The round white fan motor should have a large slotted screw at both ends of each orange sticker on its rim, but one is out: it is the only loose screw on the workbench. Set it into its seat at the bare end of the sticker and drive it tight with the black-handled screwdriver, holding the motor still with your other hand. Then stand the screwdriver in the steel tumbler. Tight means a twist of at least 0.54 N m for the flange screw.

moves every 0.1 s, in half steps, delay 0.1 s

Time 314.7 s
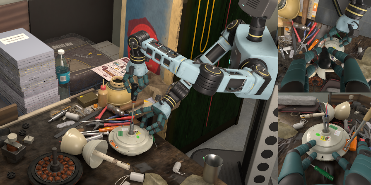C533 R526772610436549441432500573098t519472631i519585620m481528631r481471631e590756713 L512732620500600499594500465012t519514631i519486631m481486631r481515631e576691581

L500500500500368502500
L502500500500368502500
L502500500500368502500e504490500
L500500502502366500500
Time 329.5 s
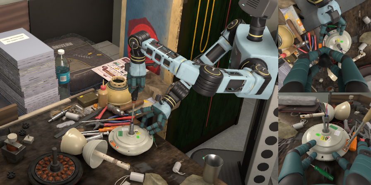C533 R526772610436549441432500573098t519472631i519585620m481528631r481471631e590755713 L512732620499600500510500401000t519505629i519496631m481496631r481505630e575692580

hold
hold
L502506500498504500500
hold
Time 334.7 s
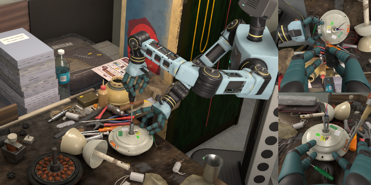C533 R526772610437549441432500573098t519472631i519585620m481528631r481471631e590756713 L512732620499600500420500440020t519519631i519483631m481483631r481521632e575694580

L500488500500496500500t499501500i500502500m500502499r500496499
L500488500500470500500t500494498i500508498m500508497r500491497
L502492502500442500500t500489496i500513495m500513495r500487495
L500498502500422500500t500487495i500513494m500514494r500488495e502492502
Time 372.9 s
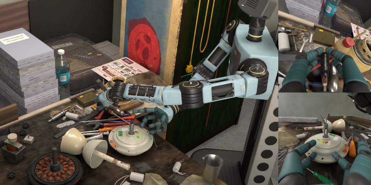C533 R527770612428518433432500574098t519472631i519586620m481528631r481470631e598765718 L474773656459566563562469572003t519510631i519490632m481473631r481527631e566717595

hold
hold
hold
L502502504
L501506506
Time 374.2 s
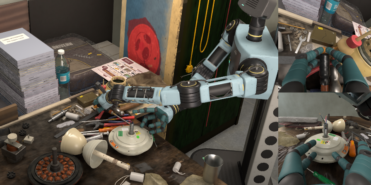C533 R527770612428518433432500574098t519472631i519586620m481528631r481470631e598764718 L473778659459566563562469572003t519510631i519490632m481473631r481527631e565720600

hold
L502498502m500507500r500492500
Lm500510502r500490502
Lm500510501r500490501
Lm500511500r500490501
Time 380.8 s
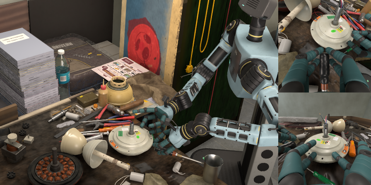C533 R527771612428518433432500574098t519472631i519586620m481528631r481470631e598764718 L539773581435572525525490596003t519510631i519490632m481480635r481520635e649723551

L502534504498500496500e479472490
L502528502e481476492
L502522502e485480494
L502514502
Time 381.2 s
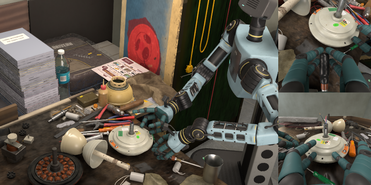C533 R527770612428518433432500574098t519472631i519586620m481528631r481470631e598764718 L539780581436573524525490596003t519510631i519490632m481480635r481520635e645719550

L502508502500500498500
hold
hold
hold
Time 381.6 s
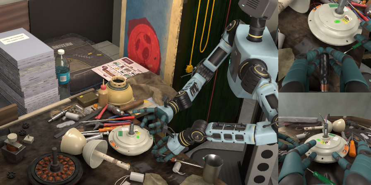C533 R527770612428518433432500574098t519472631i519586620m481528631r481470631e598765718 L539781581437574524525490596003t519510631i519490632m481480635r481520635e645718549

L500500502m500510498r500490498
L500502502m500503499r500497499
Lt500501500i500499500m500499500r500501500
Lt500504500i500496500m500497499r500503499
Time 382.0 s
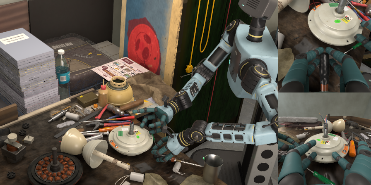C533 R527771612428518433432500574098t519472631i519586620m481528631r481470631e598765718 L539782581437574524525490596003t519510631i519490632m481478635r481521635e644718549

Lt500506500i500494500m500495499r500505499
Lt500516500i500484500m500489497r500512497
Lt500518500i500481500m500489497r500512497
Lm500493497r500508497
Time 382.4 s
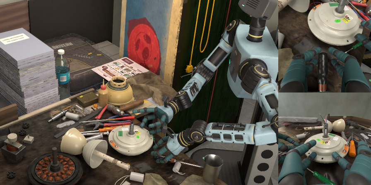C533 R527771612428518433432500574098t519472631i519586620m481528631r481470631e598765718 L539782581437574524525490596030t519524632i519477632m481470633r481530633e644718549

Lm500498498r500502498
Li500497499m500501499r500499499
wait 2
Lm500501500
Lr500499500
L502498502498500496500
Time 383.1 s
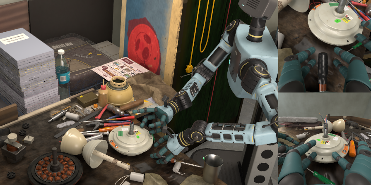C533 R527770612428518433432500574098t519472631i519586620m481528631r481470631e598765718 L539782581437574524525490596045t519531631i519469631m481468631r481532631e644718549

L502498502495500489500
L502498502490502479500
L502496502487502469500
L502496504482502462500
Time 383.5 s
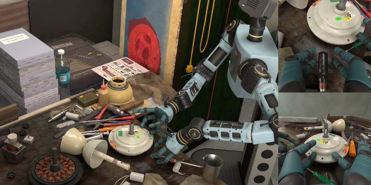C533 R527770612428518433432500574098t519472631i519586620m481528631r481470631e598765718 L539782581446581521525492596045t519531631i519469631m481469631r481531631e640716548

L504496504481500458500
L506500503479500456500
L510502501479500456500
L510504501479500458500
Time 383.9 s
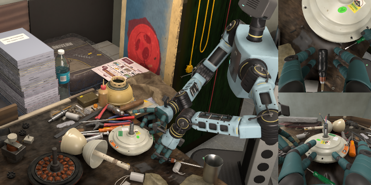C533 R527771612428518433432500574098t519472631i519586620m481528631r481470631e598765718 L541782581469594511524496597045t519531631i519469631m481469631r481531631e627713548

L512506501482502462500
L510504501487502469500
L508502501489500477500
hold
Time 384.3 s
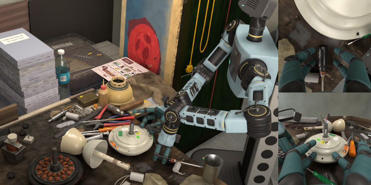C533 R527771612428518433432500574098t519472631i519586620m481528631r481470631e598765718 L543784581489599503524499597045t519531631i519469631m481469631r481531631e617710549

hold
hold
L502502498488502497500t500495500i500505500m500505500r500495500
L504504496477502494500
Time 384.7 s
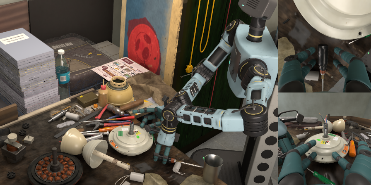C533 R527770612428518433432500574098t519472631i519586620m481528631r481470631e598765718 L543784580491600500524502597044t519530631i519470631m481469631r481531631e615710550

L504506498471502493500m500505500r500495500
L502504500475500495500t500492498i500512497m500513497r500487497
L502504502484500498500t500499500i500501500m500502500r500498500
L500502502492500499500
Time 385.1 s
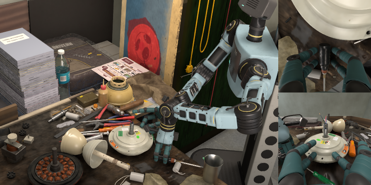C533 R527771612428518433432500574098t519472631i519586620m481528631r481470631e598765718 L543785580495599486525515596028t519523630i519478630m481479630r481521630e610709551

L502502502r500504501
hold
hold
Lt500495500i500504500m500505500r500495500
hold
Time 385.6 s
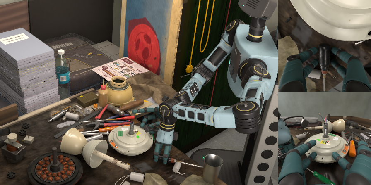C533 R527770612428518433432500574098t519472631i519586620m481528631r481470631e598765718 L543785580496599485525516596033t519524631i519475631m481476631r481524631e609709551

Lt500495500i500504500m500505500
Lt500495500i500504500m500505500r500495500
Lt500499500i500504500m500501500r500499500
Lt500494498i500509498m500510497r500491497
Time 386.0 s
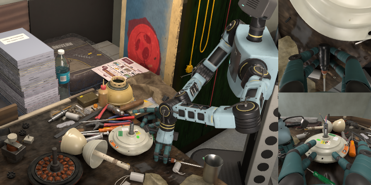C533 R527770612428518433432500574098t519472631i519586620m481528631r481470631e598765718 L543785580496599485525516596025t519520632i519478631m481479632r481520631e609709551

Lt500481491i500528487m500530486r500471486
Lt500470483i500542473m500544471r500457471
Lt500467481i500545467m500546466r500454466
Lt500469481
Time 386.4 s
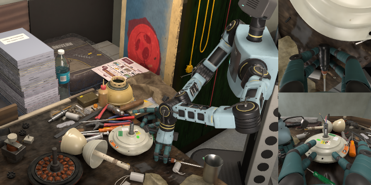C533 R527770612428518433432500574098t519472631i519586620m481528631r481470631e598765718 L543786580496599485525516596020t519517630i519481630m481481631r481518630e609709551

Lt500469482i500545467m500546466
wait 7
L502492500
L500486500
L500474502
L498460504502500502500
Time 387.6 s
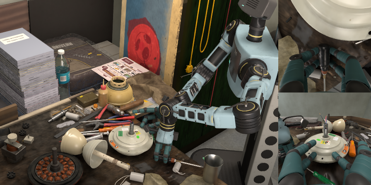C533 R527771612428518433432500574098t519472631i519586620m481528631r481470631e598765718 L543784579496599485525516596020t519517630i519481630m481481631r481518630e610709551

L493440509509502505500
L487422511515504508500
L480402516522506514500
L476390521524506517500
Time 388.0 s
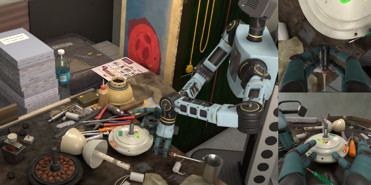C533 R527771612428518433432500574098t519472631i519586620m481528631r481470631e598765718 L541774581492599491526511596020t519517630i519481630m481481631r481518630e613708550

L473386527527508525500
L473388531526510531500
L474392539524512540500
L475394543523512546500
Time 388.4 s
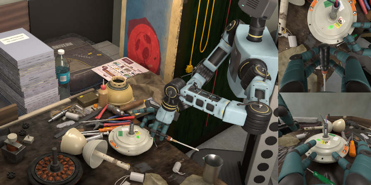C533 R527771612428518433432500574098t519472631i519586620m481528631r481470631e598765718 L536754586476597507530501595020t519517630i519481630m481481631r481518630e619707549

L475396545524514550500
L475396547524514552500
L475398547522514552500t500470483m500546465
L475400549522514552500
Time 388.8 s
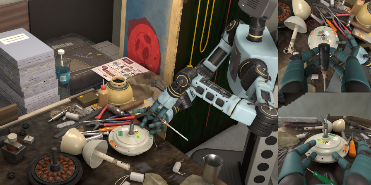C533 R527771612428518433432500574098t519472631i519586620m481528631r481470631e598765718 L530736594449583522538499593020t519517630i519481630m481481631r481518630e625709548

L473408551524514552500
L468416554526516552500
L462430558528518549500
L455446563528520549500
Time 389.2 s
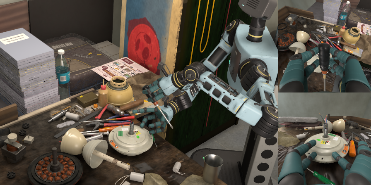C533 R527770612428518433432500574098t519472631i519586620m481528631r481470631e598765718 L524719603429560537546500589020t519517630i519481630m481482631r481518630e627709548

L453460564527520545500
L454470561527518541500
L463480550522514534500
L474486537517510524500
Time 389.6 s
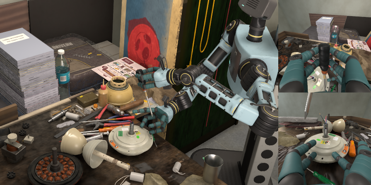C533 R527771612428518433432500574098t519472631i519586620m481528631r481470631e598765718 L515711614422534553556500583020t519517630i519481630m481482631r481518630e623708548

L486494522509506513500
hold
hold
hold
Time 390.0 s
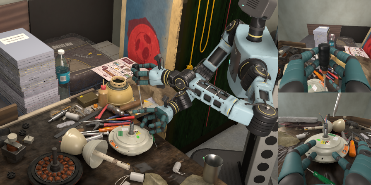C533 R527771612428518433432500574098t519472631i519586620m481528631r481470631e598765718 L513710617422524557559500581020t519517630i519481630m481482631r481518630e621708548

hold
L502498502
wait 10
Lt500471484i500545466
hold
hold
hold
Le500500500
Le500500500
L502498504e500500500
Le485578508
Le479596510
Le502502500
Le502502500
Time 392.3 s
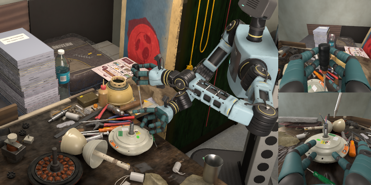C533 R527771612428518433432500574098t519472631i519586620m481528631r481470631e598765718 L513710617422524557559500581020t519517630i519481630m481482631r481518630e621708548

Le502502500
Le502500500
L502498502e502500500
Le502500500
Le502500500
Le502500500
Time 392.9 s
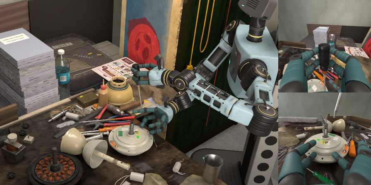C533 R527771612428518433432500574098t519472631i519586620m481528631r481470631e598765718 L513710617422524557559500581020t519517630i519481630m481482631r481518630e621708548

Le502500500
Le502500500
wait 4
L502498504
L503498506498502502500
L503498510498504504500
L504498514500506504500
L504498518500506504500
L504498520500506504500
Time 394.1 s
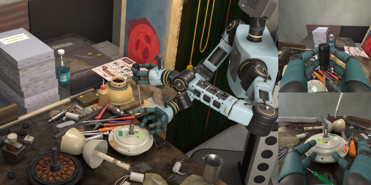C533 R527771612428518433432500574098t519472631i519586620m481528631r481470631e598765718 L513710619423523559561501579020t519517630i519481630m481482631r481518630e621708548

L506498521500508504500
L507498523503508506500e492502501
L505498526505510506500e490502501
L505498526505510506500e490502501
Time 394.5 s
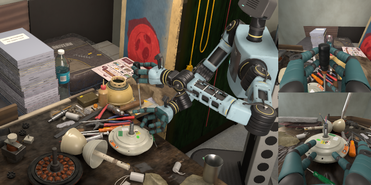C533 R527771612428518433432500574098t519472631i519586620m481528631r481470631e598765718 L513710622425520563565502576020t519517630i519481630m481482631r481518630e619708549

L505496524505508508500e492502501
L504498520507506507500t500471485i500545465m500546464e494502501
L504498514509504507500e496502500
L503498508509504507500e498502500
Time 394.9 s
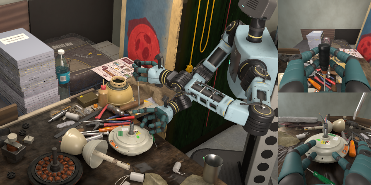C533 R527771612428518433432500574098t519472631i519586620m481528631r481470631e598765718 L514710626427515567568502573020t519517630i519481630m481482631r481518630e618709549

Re500496498 L500496504509502507500e498542502
L500496498509500507500e500548502
Re498498498 L499500490511496507500e504552502
L495500476513492507500e512554501
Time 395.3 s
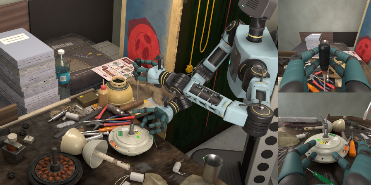C533 R527771612428518433432500574098t519472631i519586620m481528631r481470631e598765718 L514710628429510569570502571020t519517630i519481630m481482631r481518630e617711549

L494498464513490509500e516544500
L495500458511488509500e526542497
L495504458509488507500e520532500
L497502468507490505500
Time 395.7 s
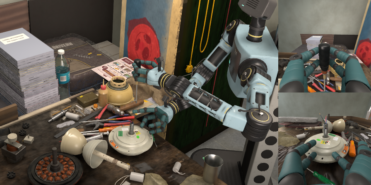C533 R527771612428518433432500574098t519472631i519586620m481528631r481470631e598765718 L513710624426503567567500574020t519517630i519481630m481482631r481518630e620717549

L498500480504492504500
L500500486
L501498490
L502498496500498502500
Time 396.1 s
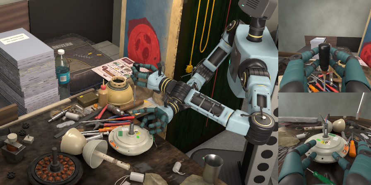C533 R527771612428518433432500574098t519472631i519586620m481528631r481470631e598765718 L512710619423500564564500577020t519517630i519481630m481482631r481518630e622719549

hold
hold
hold
hold
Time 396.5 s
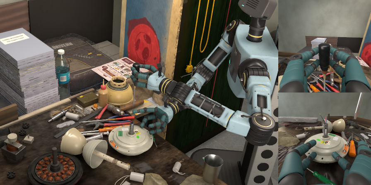C533 R527771612428518433432500574098t519472631i519586620m481528631r481470631e598765718 L512710619423500563563500577020t519517630i519481630m481482631r481518630e622719549

hold
Le498510502
Le498526504
Le497544508
Le496562515
Le494570519
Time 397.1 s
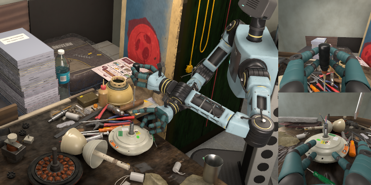C533 R527771612428518433432500574098t519472631i519586620m481528631r481470631e598765718 L512710619423500563563500577020t519517630i519481630m481482631r481518630e622725550

Le494556517
hold
hold
hold
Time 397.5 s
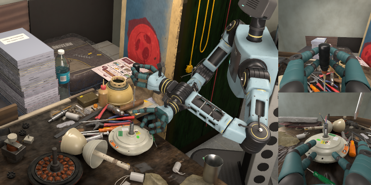C533 R527771612428518433432500574098t519472631i519586620m481528631r481470631e598765718 L512710619423500563563500577020t519517630i519481630m481482631r481518630e621732552

R502500502e506490497 L504508502
R502504502 L504522502
R502506502 L504542502
R502508502 L504560502
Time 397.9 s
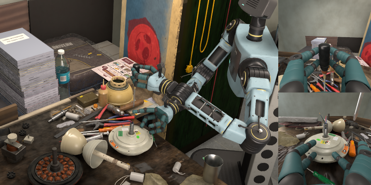C533 R527771612428518433432500574098t519472631i519586620m481528631r481470631e599764718 L512713619423500563563500577020t519517630i519481630m481482631r481518630e622734554

R500506502 L502568502
R502506502 L502570502
L502558502
L502546502
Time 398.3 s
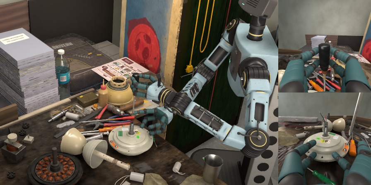C533 R527772612428518433432500574098t519472631i519586620m481527631r481470631e599764718 L512725619423500563563500577020t519517630i519481630m481482631r481518630e625744558

L502528502
L502516502
L502506502
hold
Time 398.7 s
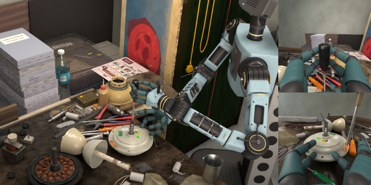C533 R527772612428518433432500574098t519472631i519586620m481528631r481470631e599764718 L512730619423500563563500577020t519517630i519481630m481482631r481518630e626748560

hold
hold
R500504500 L502498502500502500500
R500508500e494496503 L502500502500504500500
L500502500500508500500
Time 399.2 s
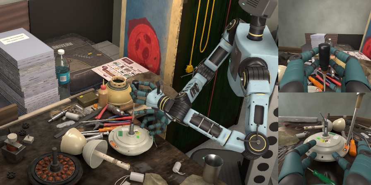C533 R527772612428517433432500574098t519472631i519586620m481528631r481470631e599764718 L513730619423500564564500577020t519517630i519481630m481482631r481518630e626748561

L498504500500512500500
L498504498500514500500
L500504500500514500500
L500502500500510500500
